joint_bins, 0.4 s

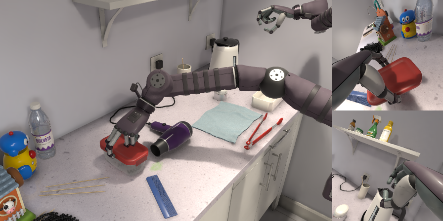R joints -49 40 -88 111 -65 -73 73, 679 -260 317, 51 45 -73, 74 20 64, 8, tips 16 24 122, 16 60 123, 7 35 79, -9 32 70, -22 32 62. L joints -10 76 -78 48 18 52 75, 741 549 72, 17 8 -98, 0 -100 -8, 92, tips 15 12 140, 24 -95 141, 6 -95 140, -9 -36 57, -23 -35 52. Torso joints 537. Camera 109 1072 689, 56 -66 -51, -76 -65 0

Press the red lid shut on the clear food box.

128 128 128 128 128 128 128 17 128 128 128 128 128 128 128 128 128 128 128 128 128 128 128 128 128 128 129 128 127 128 172 128 128 128 128 127 129 128 128 128 128 128 128 128 128 128 128
